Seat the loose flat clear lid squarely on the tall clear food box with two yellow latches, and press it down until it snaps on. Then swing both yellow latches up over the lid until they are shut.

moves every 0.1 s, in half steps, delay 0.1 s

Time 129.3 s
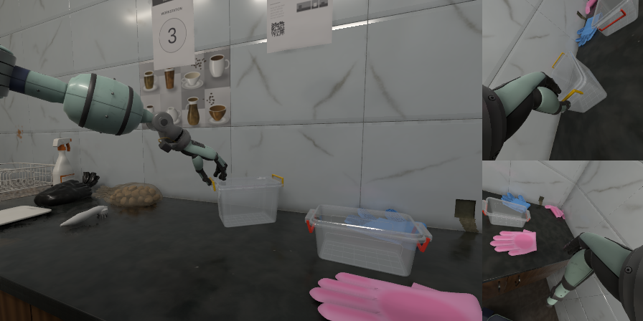C505 R533492266500600500593500538096t515488623i521606624m504606625r487607622e539433181 L473532420501593538407514467029t525448622i516401623m503407625r488420622e388470342

L496526501491498521500
L496528501489498521500t483510500
L496528501489498521500t475510499
L494530501489500521500t473511497
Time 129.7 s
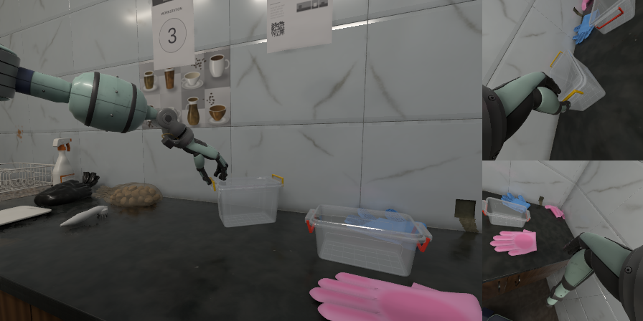C505 R533492266500600500593500538096t515488623i521606624m504606625r487607622e539433181 L473532420495593535406508466031t523450622i515401623m502408626r488420622e390471343

L490532502490500519500t492504498
Lt509498501
Lt515494502
Lt512495501
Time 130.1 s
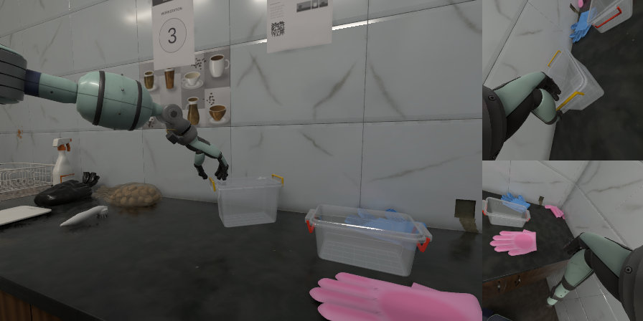C505 R533492266500600500593500538096t515488623i521606624m504606625r487607622e539433181 L474531420491594533406503466034t504458620i515403623m503416626r488420622e392473344

L490534500t504498500i502506501m501504500
L490524500t496502500i501502501m500501500
L490514500t493503500i500499500m500499500
L492502502t495504500r500499500
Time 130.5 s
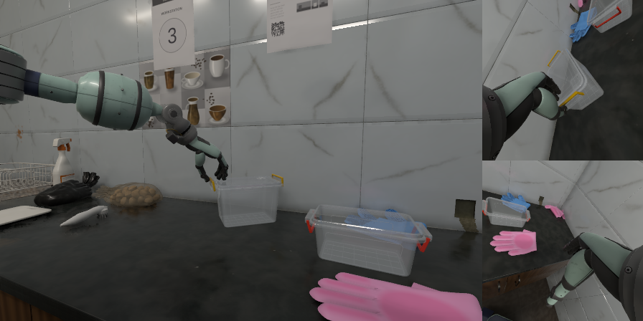C505 R533492266500600500593500538096t515488623i521606624m504606625r487607622e539433181 L474531420490594533406502466031t513455622i514402623m502416626r488420622e392472344

L492490502m501500500r500498500
L496480501t499503500i500501500m501499500r500498500
L502472500497498503500t501507501i501499501m501497500r500496500
L511478501494498500500t503517502i502497501m501494500r500494500
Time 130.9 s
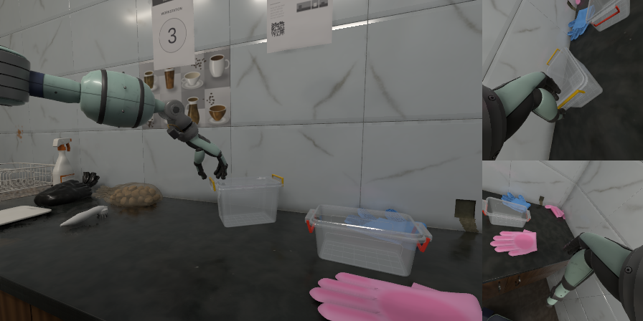C505 R533492267500600500593501538096t515488623i521606624m504606625r487607622e539433181 L473529420486594531406497466036t508459622i515401623m503415626r488419622e393473344

L518488506491496498500t505524502i502497502m501491500r500491500
L527496508489496499500t504527502i503495500m501490500r500490500
L529500507487496497500t503524501i504497500m501489500r500489500
L529498507487496497500t502519500m500489500r500489500
